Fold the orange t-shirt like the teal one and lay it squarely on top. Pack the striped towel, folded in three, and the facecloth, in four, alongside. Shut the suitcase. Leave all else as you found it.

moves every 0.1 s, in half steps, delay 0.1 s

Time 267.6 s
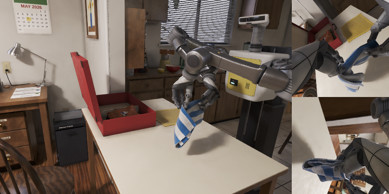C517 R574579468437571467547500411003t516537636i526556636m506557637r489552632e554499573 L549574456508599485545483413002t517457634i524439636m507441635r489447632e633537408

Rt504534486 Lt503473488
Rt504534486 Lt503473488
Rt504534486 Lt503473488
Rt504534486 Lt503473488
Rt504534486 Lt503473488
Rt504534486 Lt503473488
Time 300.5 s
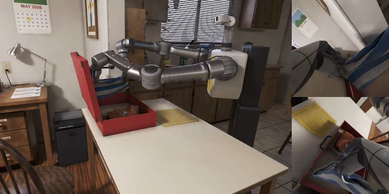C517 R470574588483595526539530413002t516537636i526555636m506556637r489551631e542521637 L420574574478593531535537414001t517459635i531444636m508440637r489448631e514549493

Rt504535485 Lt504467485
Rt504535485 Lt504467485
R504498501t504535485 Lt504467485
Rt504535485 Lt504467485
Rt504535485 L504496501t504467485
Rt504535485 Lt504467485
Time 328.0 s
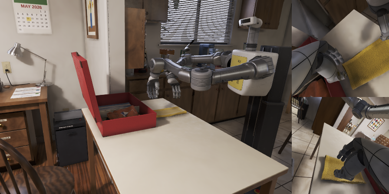C517 R565605592511595472505472404036t514525634i525577635m506577635r489577631e602547701 L524598566512594468536466413031t515473634i525426635m506426635r488426632e578550490

R508494488511530497500 L529476458510500504500
R510496490510532498500 L529482458510500504500
R510498490510532498500 L530486457510500501500
R511498488510532498500 L531486453507500501500
R512498487510532498500 L533486448507500501500
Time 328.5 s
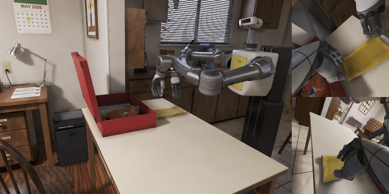C517 R567604589507598480478482404036t514525634i525577635m506577635r489577631e602539702 L531592556509597477537476410031t515473634i525426635m506426635r488426632e584550473

R512498487508532500500 L534488447509500503500
R512498487508534500500e497538494 L535490445509500503500
R512498487508534500500 L535490445507500501500
R511498488507532498500 L534492447507500501500
R510500490507530498500 L533494448507500501500
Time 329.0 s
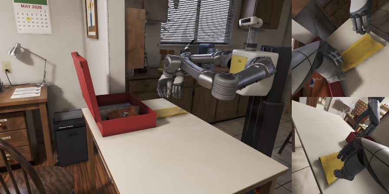C517 R569604586504599487450491414036t514525634i525577635m506577635r489577631e601548700 L540590542506599484537483409031t515473634i525426635m506426635r488426632e595551457

R510500490510530498500 L531494453506500503500
R511498491510530498500 L529496455506500503500
R511498491507528501500 L526498458
R511500491504526501500 L524500463503500500500
R508504494504524501500 L523500467503500500500
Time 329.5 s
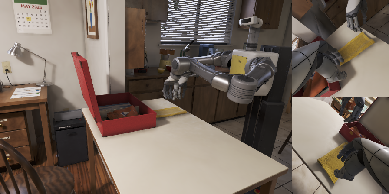C517 R571604584502600493428497431036t514525634i525577635m506577635r489577631e597555694 L547589530503599490537489408031t515473634i525426635m506426635r488426632e608550444

R508506494506522500500 L523502467
R508508494506522500500 L520502470503500500500
R508508494504520501500 L521502473
R508508497504520501500 L519504474
R508508497504520501500 L518504475501500501500
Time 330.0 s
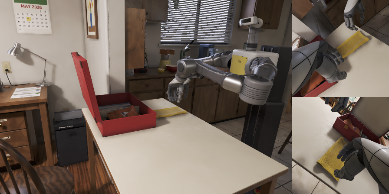C517 R573605582501600497415499448036t514525634i525577635m506577635r489577631e593561687 L552590521503600492538492408031t515473634i525426635m506426635r488426632e617548437

R508508497504518501500e485510472 L516504477
R507508496504516501500 L516506480
R506506497503512500500 L511502488
L506500497
hold
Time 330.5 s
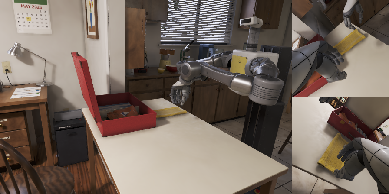C517 R574608581500600500408500462036t514525634i525577635m506577635r489577631e590564680 L556591515502600493538493408031t515473634i525426635m506426635r488426632e624547433

L501498501
hold
R501504501500500503500
R500512500
R500520500499500501500
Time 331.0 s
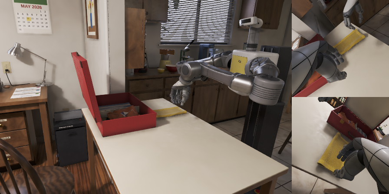C517 R574608581500600500407500462036t514525634i525577635m506577635r489577631e590564680 L556591515502600493538493408031t515473634i525426635m506426635r488426632e624547433

R500522503497500503500
R500524503497500506500 L503498503
R499526501
R500530500499500504500
R500530500497500506500
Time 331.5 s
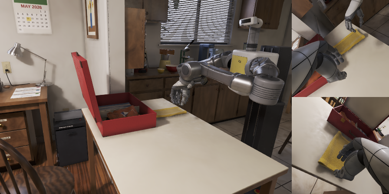C517 R574615581497600499407496462036t514525634i525577635m506577635r489577631e592570680 L556591515502600493538493408031t515473634i525426635m506426635r488426632e624547433

R501530501
R501528501e510516504
R503528503499500501500e509512503
R504526501
R501522501
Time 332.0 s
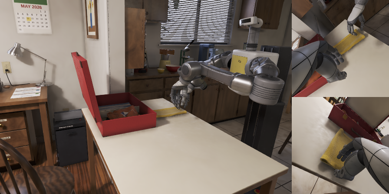C517 R573623581494600497408494462036t514525634i525577635m506577635r489577631e595576681 L556591515502600493538493408031t515473634i525426635m506426635r488426632e624547433

R501518501
R501512501
hold
hold
R500506500
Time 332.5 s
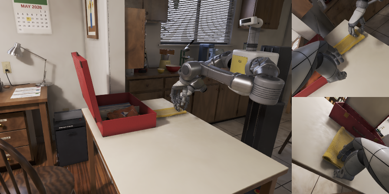C517 R573626581493600497408492462035t514525634i525576635m506576635r489577631e597578681 L556591515502600493538493408031t515473634i525426635m506426635r488426632e624547433

R497506500t501504500i500497500m500497500r500496500
R497506500i500496500m500496500r500495500
R496506499t501505500i500496500r500495500
R496506499t501504500i500496500m500497501r500495500
R497504500t501504500i500497500m500497501r500495500
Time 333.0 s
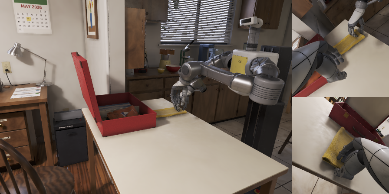C517 R572626580493600497408492462026t515528634i524571635m506572634r489572631e596578681 L556591515502600493538493408031t515473634i525426635m506426635r488426632e624547433

R497504500i500497501m500497501r500495500
R496506499t501503501i500497501m500496501r500495500
R496506499t501504501i501497501m500497501r500495500
R497506500t501505500i501496500m500497501r500495500
R497506500t501507499i501496500m500496500r500495500
